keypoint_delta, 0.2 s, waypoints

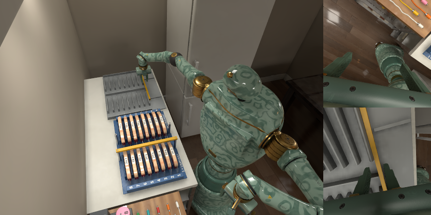R -140 1064 1313, 0 100 -1, 97 0 24, 30. L 288 886 293, 0 100 0, -58 0 81, 110. Base. Camera 1131, 0 72 69, 100 0 0

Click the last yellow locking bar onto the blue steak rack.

R499507500499501502499501502 L500501500 B501501500
